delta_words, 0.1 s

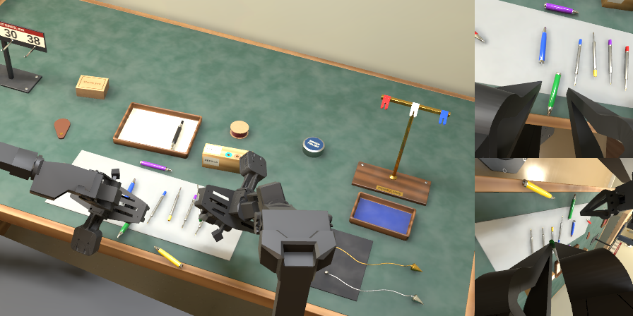R 2 1117 929, -56 69 46, -80 -60 -7, 5. L -164 1167 975, 18 87 46, 92 2 -38, 34. Camera 1220, 4 72 70, 100 -6 0

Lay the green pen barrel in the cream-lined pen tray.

R left 1 up 6 tipaway 1 ccw 1 tipleft 3 close 4 L right 0
